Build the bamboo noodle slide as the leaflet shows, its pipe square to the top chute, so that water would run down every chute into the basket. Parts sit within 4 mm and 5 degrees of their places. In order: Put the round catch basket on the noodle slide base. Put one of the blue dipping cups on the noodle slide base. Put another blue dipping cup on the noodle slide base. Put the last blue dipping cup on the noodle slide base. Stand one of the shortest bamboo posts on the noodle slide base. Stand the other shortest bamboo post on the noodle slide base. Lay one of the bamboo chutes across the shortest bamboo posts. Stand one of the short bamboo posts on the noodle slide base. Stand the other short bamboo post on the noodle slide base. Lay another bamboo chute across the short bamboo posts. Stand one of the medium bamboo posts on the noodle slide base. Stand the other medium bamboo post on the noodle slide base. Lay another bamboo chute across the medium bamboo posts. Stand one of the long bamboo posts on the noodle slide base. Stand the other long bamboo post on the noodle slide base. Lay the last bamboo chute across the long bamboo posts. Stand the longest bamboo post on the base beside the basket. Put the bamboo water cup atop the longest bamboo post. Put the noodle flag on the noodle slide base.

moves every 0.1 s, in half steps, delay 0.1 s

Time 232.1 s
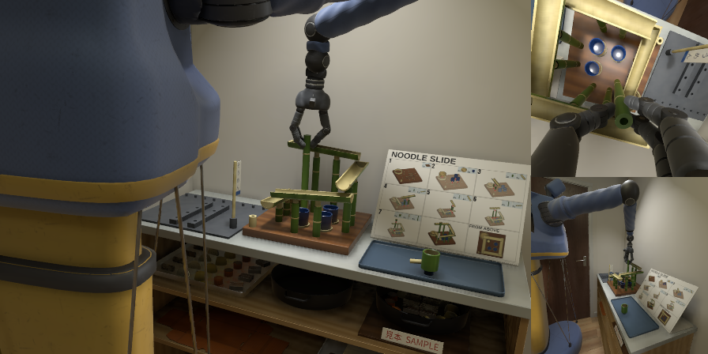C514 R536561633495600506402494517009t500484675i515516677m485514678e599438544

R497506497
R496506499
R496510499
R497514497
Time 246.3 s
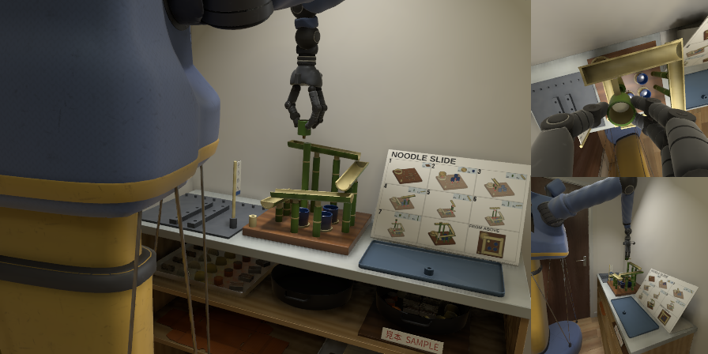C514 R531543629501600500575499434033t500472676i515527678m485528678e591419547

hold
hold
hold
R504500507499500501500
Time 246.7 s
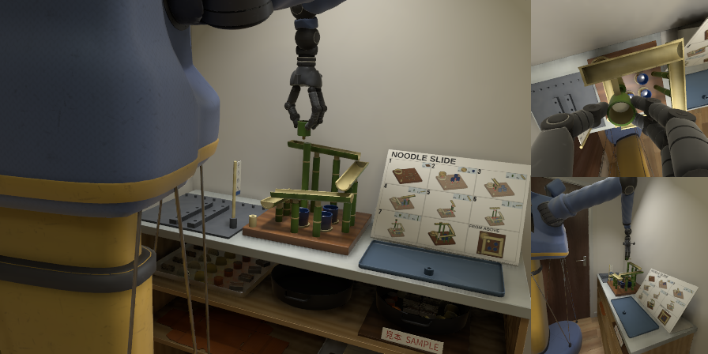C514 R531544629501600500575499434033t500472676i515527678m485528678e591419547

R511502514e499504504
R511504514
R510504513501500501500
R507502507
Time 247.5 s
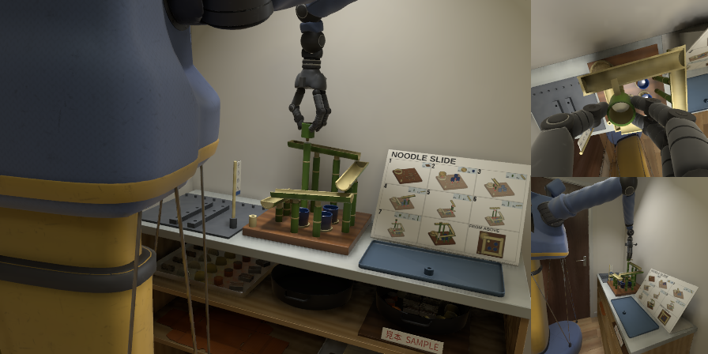C514 R535546633500600500575500434033t500472676i515527678m485528678e591421548

R496508499
R497510497
R499510499
R499510499
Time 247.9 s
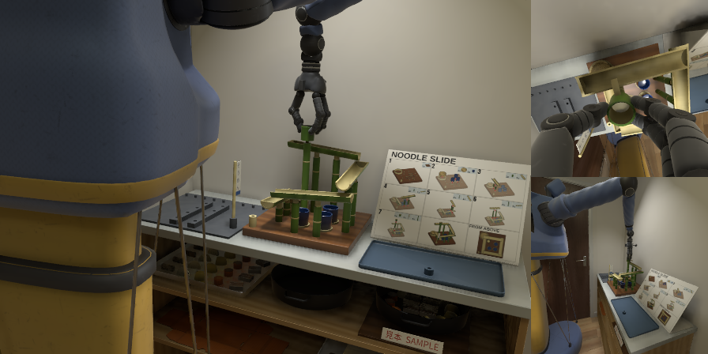C514 R535549633500600500575500434033t500472676i515527678m485528678e591422549

R497510497
hold
R497500497
hold
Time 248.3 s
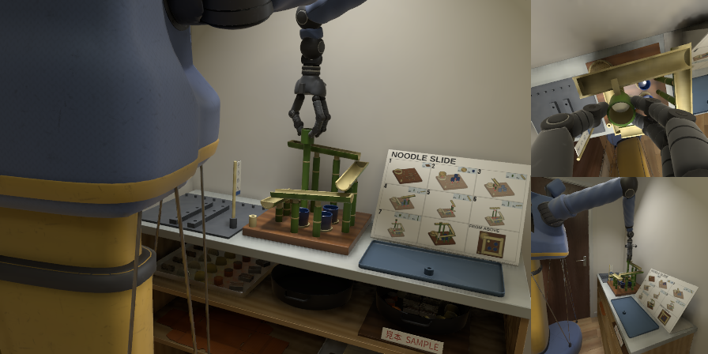C514 R535551633500600500575500434033t500472676i515527678m485528678e591423549

hold
Rt500513496i500489497m500489497
Rt500504499i500496499m500496499
Rt500499500i500501500m500501500
Rt500498500i500502500m500502500
R496498499t500497500i500503500m500503500
Rt500496500i500504500m500504500
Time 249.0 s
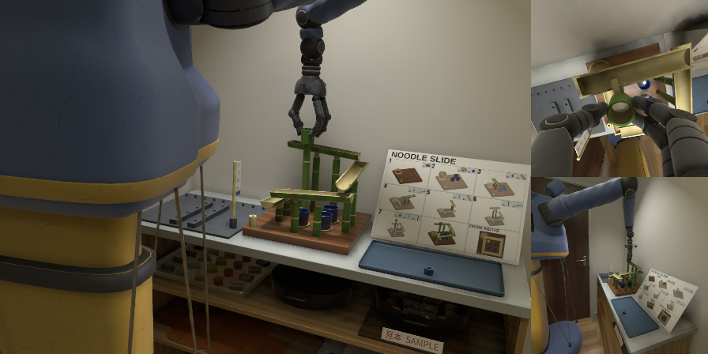C514 R535551633500600500575500434037t500470677i515529678m485530678e591423549

Rt500493500i500506500m500507500
Rt500495500m500504500
hold
hold
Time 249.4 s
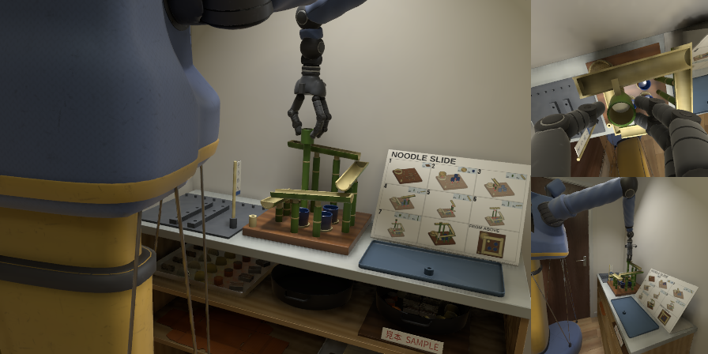C514 R535551633500600500575500434049t500463677i515535678m485536678e591423549

hold
hold
R499480499
R494460497
R483438494500498500500e491468494
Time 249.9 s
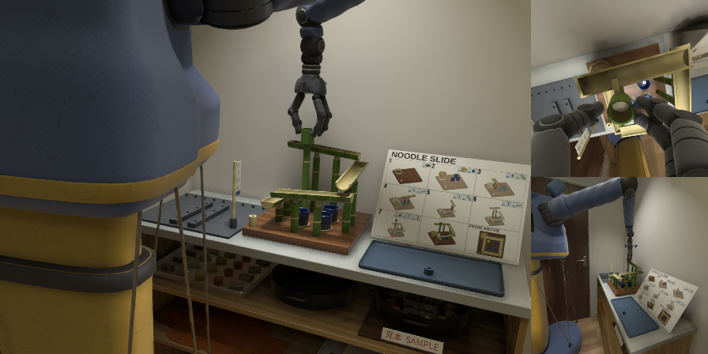C514 R535547633500600500575500434050t500463677i515535678m485536678e591422548

R466432489500496500500t500505500i500496500m500496500
R435462480497490500500t500512500i500488500m500488500
R408506474497486500500t500512500i500488500m500488500
R399534474499486501500t500503500i500493500m500493500
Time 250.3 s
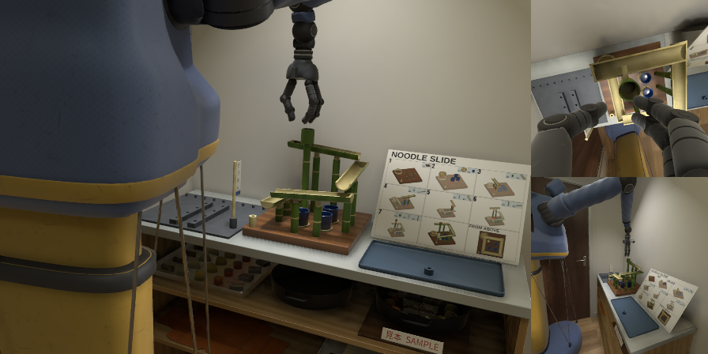C514 R522540629500600499579500439031t500473677i515526678m485527678e587417551

R401542472499486501500t500505498i500496499m500496499e469516545
R401542469499486501500t500504500i500497500m500497500
R399540468499486501500t500506499i500496499m500496499
R401540469499486501500t500510497i500492498m500492498
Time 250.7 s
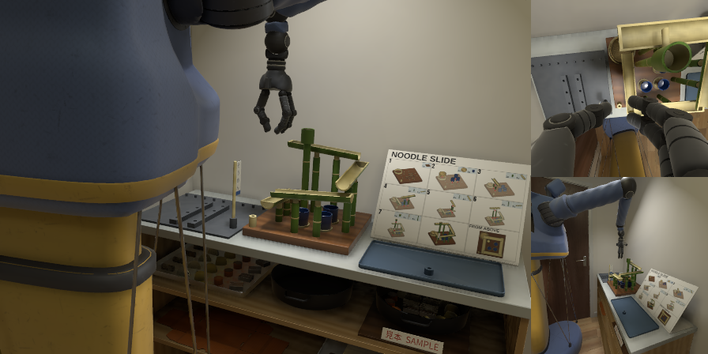C514 R501549623500600498585499447021t500478676i515522678m485522678e579420562

R402542471499486501500t500501500i500499500m500499500e455524554
R405540474500486503500t500505498i500496499m500496499e455526551
R415538475500488503500t500495502i500502501m500502501e458526545
R446534483499492501500i500502501m500502501
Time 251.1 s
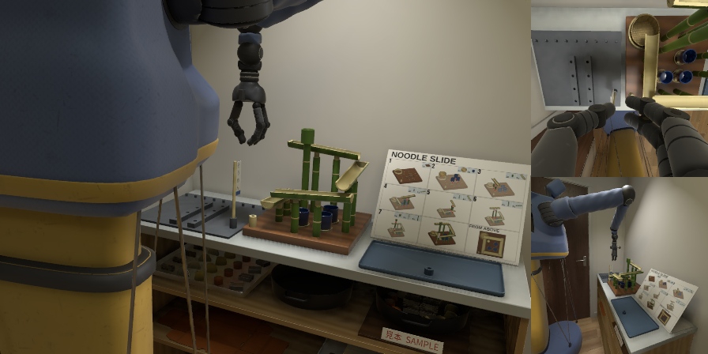C514 R482559618499600497590500456013t500482675i515518677m485518677e568424573

R473532490
R491522494
R497514497501500501500
R499508499
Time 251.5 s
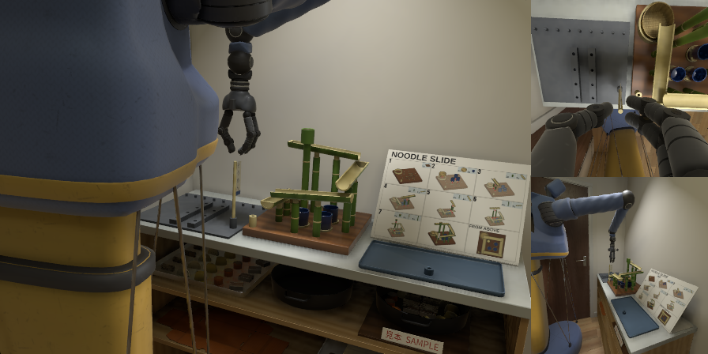C514 R479564617499600497591500457020t500478676i515520678m485520678e566428576

R497504497
R496500499
hold
hold
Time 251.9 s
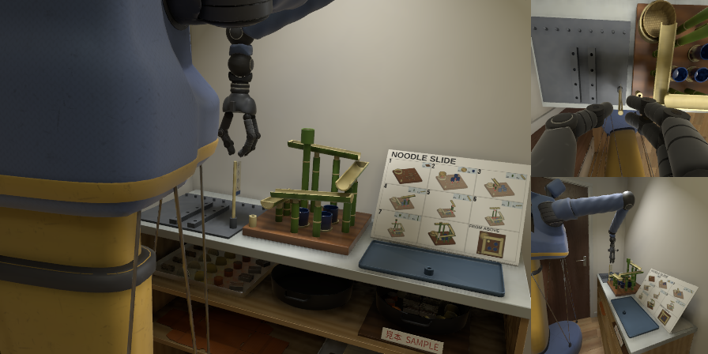C514 R479565617499600497591500458020t500478676i515520678m485520678e566429577

hold
R501512499500498500500
R504526499501496499500
R503538500
R500542500500498500500
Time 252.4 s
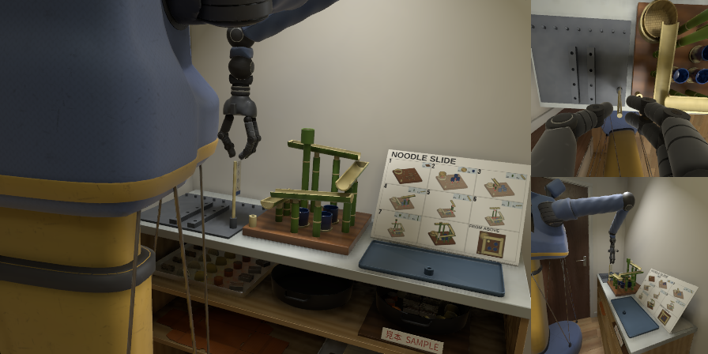C514 R480569617499600497591500459020t500478676i515520678m485520678e566432578

R499538499
R497522497
R496510496
hold
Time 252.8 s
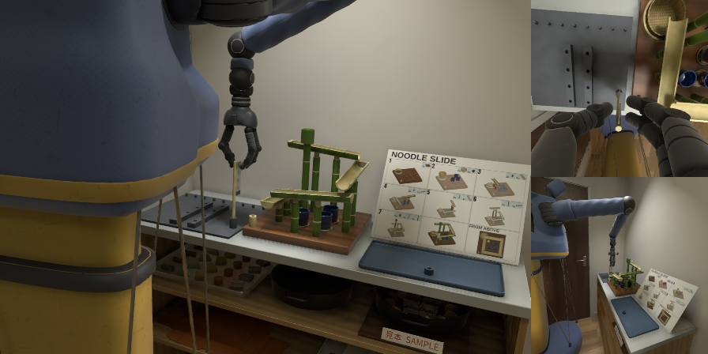C514 R480576617499600497592500460020t500478676i515520678m485520678e566437579

hold
R499496499t500504500i500496500m500497500
Rm500496500
Rt500505500i500495500m500496500
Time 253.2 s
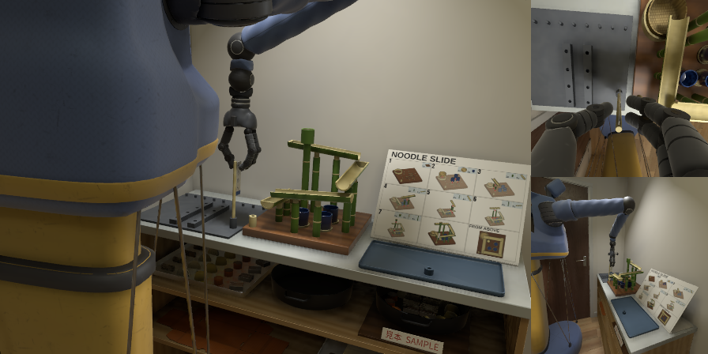C514 R480576617499600497592500460017t500480676i515519678m485519678e566437579

Rt500505500i500495500m500496500
Rt500504500i500495500m500496500
Rt500505500i500495500m500496500
Rt500504500i500495500m500496500
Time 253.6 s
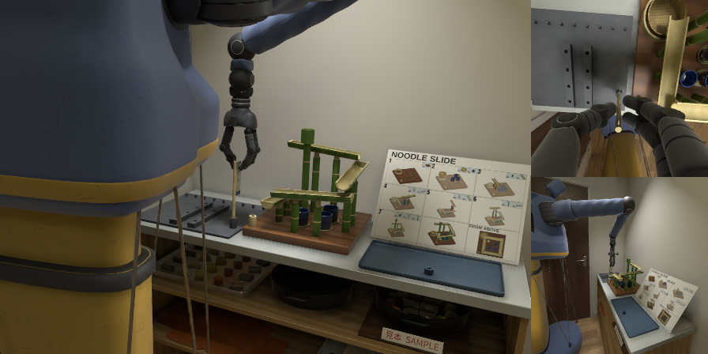C514 R480576617499600497592500460006t500485676i515513678m485514678e566437579

Rt500504500i500495500m500496500
Rt500504500i500496500m500495500
R499488499t500499500i500500499m500499500
R499478499t500505498i500496498m500497499
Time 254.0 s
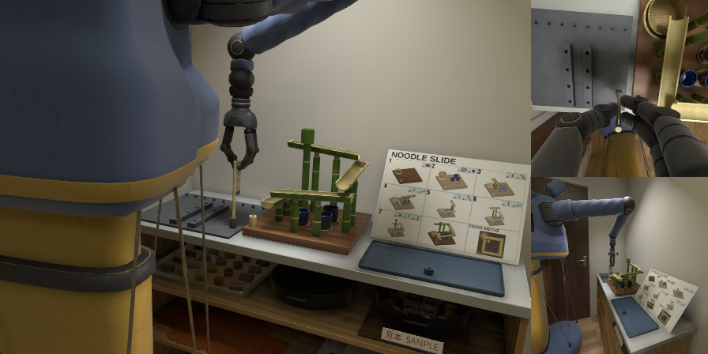C514 R480576617499600497592500460000t500488677i515509679m485511678e566436579

R496470499t500511495i500491496m500493497e499480496
R496468499t500515493i500488495m500490495
R496466499
R499466499
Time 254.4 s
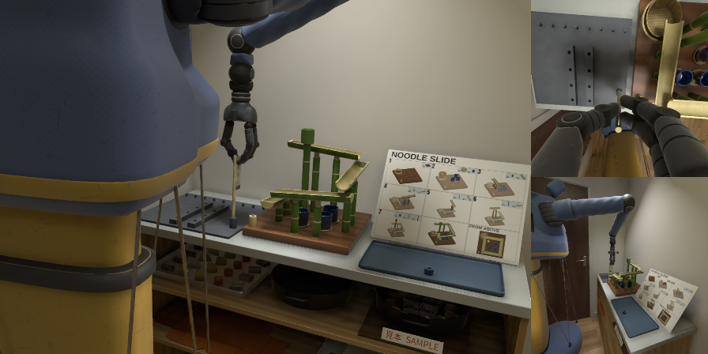C514 R480570617499600497591500460000t500490676i515509678m485510677e566431577

R499468499i500488495
R497474497
R496482499
hold
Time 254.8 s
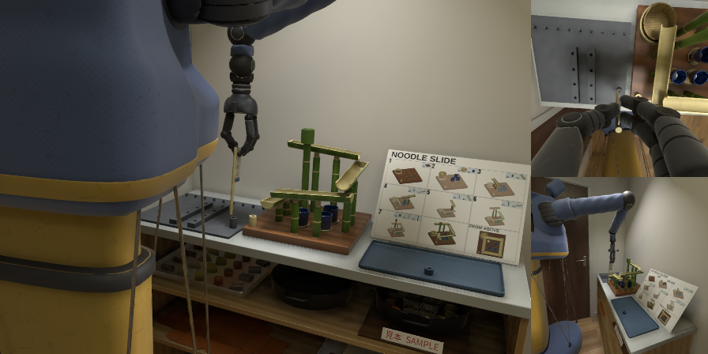C514 R480565617499600497591500460000t500490676i515509678m485509677e567428576

hold
hold
R499484496499506499500
R501468493499512499500
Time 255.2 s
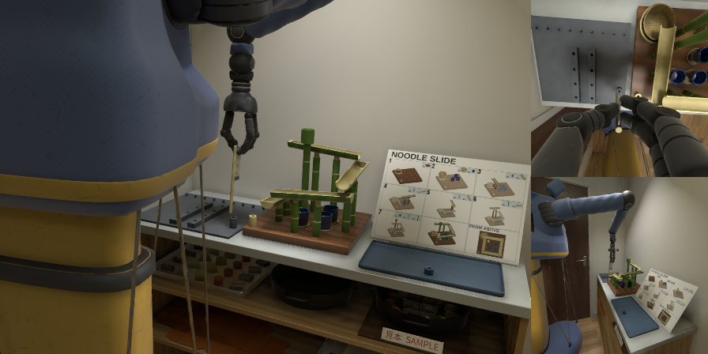C514 R480564617499600497591500459000t500490676i515509678m485509677e567428576

R507468487501528499500
R513476479501544499500e521492479
R515484476500554497500e523500480
R515486476500558497500e524506482
